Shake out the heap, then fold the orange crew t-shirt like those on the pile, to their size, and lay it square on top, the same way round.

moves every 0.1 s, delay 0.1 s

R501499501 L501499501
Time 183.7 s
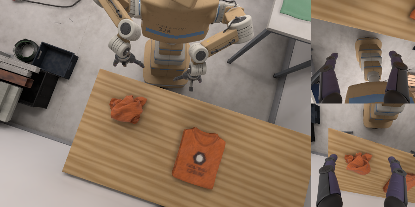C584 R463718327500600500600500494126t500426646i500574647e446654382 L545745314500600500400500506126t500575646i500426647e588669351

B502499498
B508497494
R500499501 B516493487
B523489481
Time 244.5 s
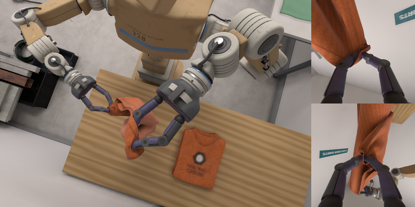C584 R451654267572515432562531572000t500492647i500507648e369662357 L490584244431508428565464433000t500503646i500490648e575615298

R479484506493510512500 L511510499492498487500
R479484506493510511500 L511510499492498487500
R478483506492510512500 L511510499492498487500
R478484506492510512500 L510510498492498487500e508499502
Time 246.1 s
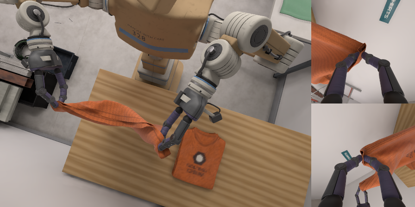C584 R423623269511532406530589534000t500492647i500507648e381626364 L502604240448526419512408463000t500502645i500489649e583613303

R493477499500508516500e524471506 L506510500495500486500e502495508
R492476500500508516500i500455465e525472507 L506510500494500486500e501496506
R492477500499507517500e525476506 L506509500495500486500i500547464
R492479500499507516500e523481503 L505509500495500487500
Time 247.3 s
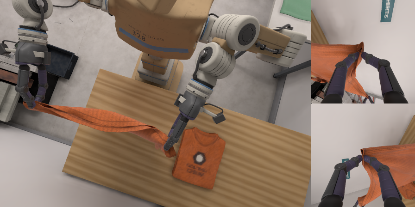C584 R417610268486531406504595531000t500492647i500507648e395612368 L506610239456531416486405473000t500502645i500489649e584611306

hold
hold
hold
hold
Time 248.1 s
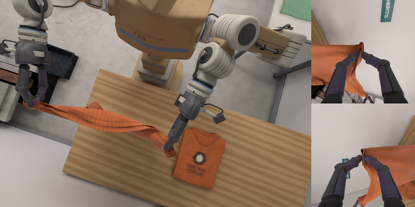C584 R417610268487531406504595531000t500492647i500507648e395612368 L506610239456531416486405473000t500502645i500489649e584611306

hold
hold
hold
hold
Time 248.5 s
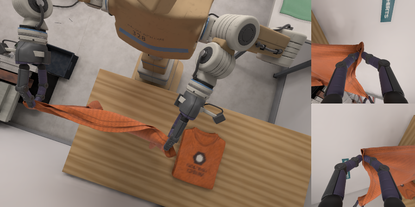C584 R417610268487531406504595531000t500492647i500507648e395612368 L506610239456531416486405473000t500502645i500489649e584611306

hold
hold
hold
hold
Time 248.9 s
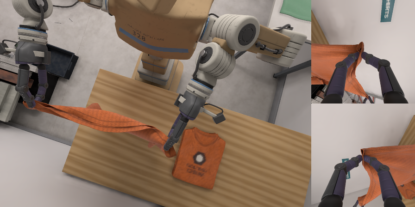C584 R417610268487531406504595531000t500492647i500507648e395612368 L506610239456531416486405473000t500502645i500489649e584611306

hold
hold
hold
hold
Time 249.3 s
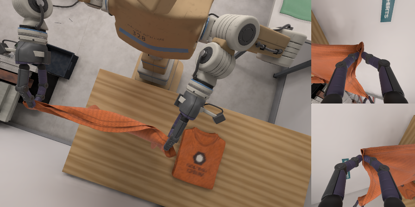C584 R417610268487531406504595531000t500492647i500507648e395612368 L506610239456531416486405473000t500502645i500489649e584611306

hold
hold
hold
hold
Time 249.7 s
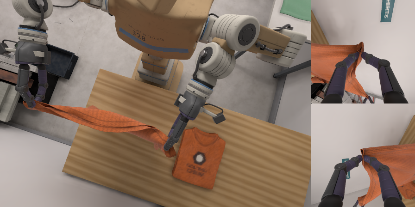C584 R417610268487531406504595531000t500492647i500507648e395612368 L506610239456531416486405473000t500502645i500489649e584611306

hold
hold
hold
hold
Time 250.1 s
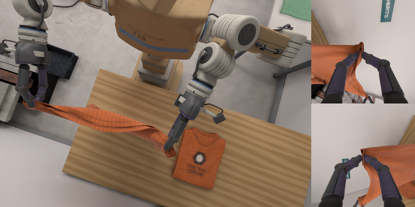C584 R417610268487531406504595531000t500492647i500507648e395612368 L506610239456531416486405473000t500502645i500489649e584611306

hold
hold
hold
hold
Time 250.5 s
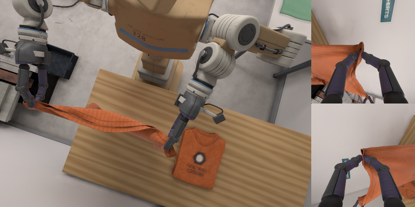C584 R417610268487531406504595531000t500492647i500507648e395612368 L506610239456531416486405473000t500502645i500489649e584611306

hold
hold
hold
hold
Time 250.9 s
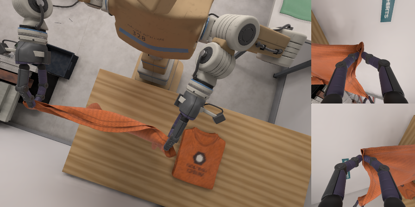C584 R417610268487531406504595531000t500492647i500507648e395612368 L506610239456531416486405473000t500502645i500489649e584611306

hold
hold
hold
hold
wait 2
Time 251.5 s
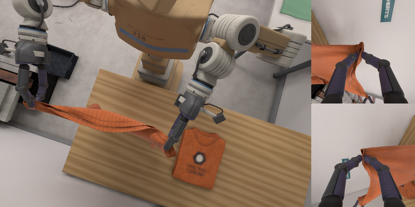C584 R417610268487531406504595531000t500492647i500507648e395612368 L506610239456531416486405473000t500502645i500489649e584611306

hold
hold
hold
hold
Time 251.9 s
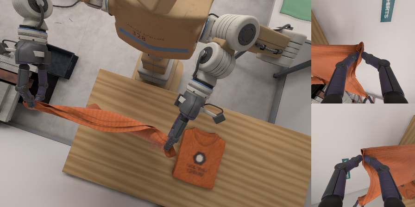C584 R417610268487531406504595531000t500492647i500507648e395612368 L506610239456531416486405473000t500502645i500489649e584611306

hold
hold
hold
hold
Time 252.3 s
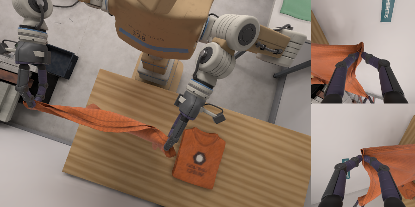C584 R417610268487531406504595531000t500492647i500507648e395612368 L506610239456531416486405473000t500502645i500489649e584611306

R499499502 L502499501
R497499503 L504499501
R496499503 L505498501
R495496501 L505496498
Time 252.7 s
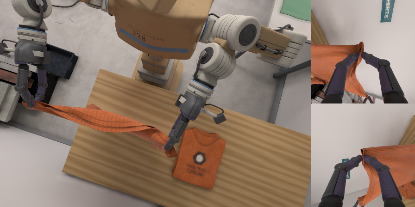C584 R416610268487531406504595531000t500492647i500507648e394612368 L507611239456531416486405473000t500502645i500489649e585611306

R494486489e510495498 L500486487e491497501
R492476476e523488495 L494475475e477493502
R490469469e533485490 L490469469e467490504
R489468468e539487483 L489469468e460489507
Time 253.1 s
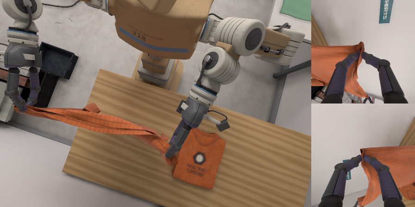C584 R413604261487532406505595531000t500492647i500507648e402608366 L505604231456531416486405472000t500502645i500489649e577608307

R489467468499500500500e547491475 L490468468499500500500e450491509
R491470474e547498471 L492470474e447497507
R496480488498500501500 L496480488
R501495502 L500496502
